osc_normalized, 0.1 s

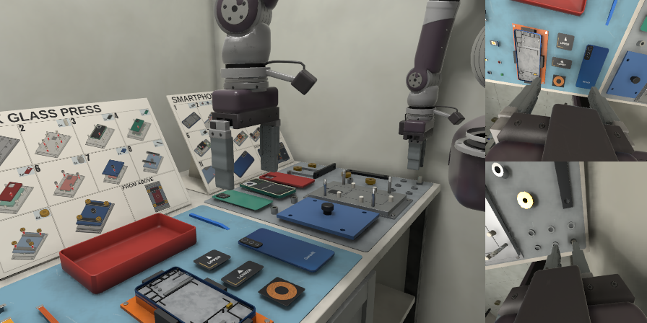R 300 -297 62, 1 -2 -100, 2 -100 2, 26. L 371 307 175, 1 0 -100, 2 -100 0, 94. Base. Camera 38 686 322, 65 -72 -25, -75 -66 -4

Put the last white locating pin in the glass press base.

[-0.015, -0.023, -0.018, -0.007, -0.005, 0.000, 0.45, 0.000, 0.000, 0.000, 0.000, 0.000, 0.000, -1.00, 0.000, 0.000, 0.000]
